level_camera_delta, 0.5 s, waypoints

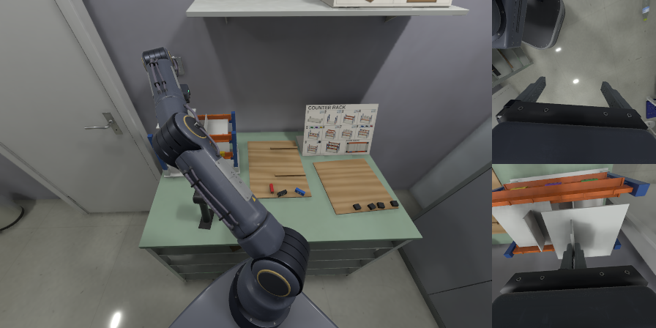R -258 435 665, -2 95 32, -100 0 -6, 3. L -395 490 -307, 0 100 0, -43 0 -91, 110. Base. Head -45 48. Camera 742, 0 75 67, 100 0 0

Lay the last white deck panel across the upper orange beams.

R496533498500500500497 L500500500 B500500500 E501500
